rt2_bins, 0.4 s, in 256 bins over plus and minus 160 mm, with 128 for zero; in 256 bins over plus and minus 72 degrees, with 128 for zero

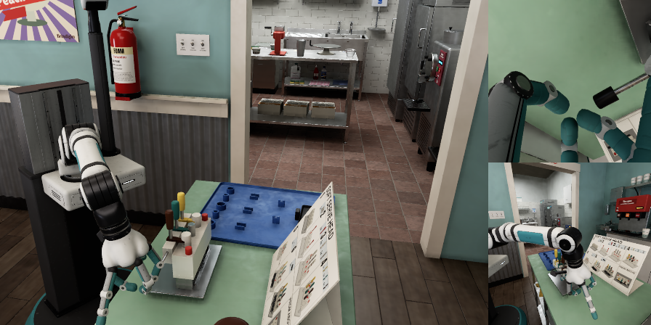R 801 -220 121, 20 14 -97, 79 56 25, 14, tips 0 -15 132, 113 -37 129, 9 12 133, -9 12 133, -112 -37 129. Camera 1489 -606 756, -64 66 -39, 72 70 1

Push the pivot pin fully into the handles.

0 117 146 121 128 128 128 232 128 128 128 128 128 128 128 128 128 128 128 128 128 128 128
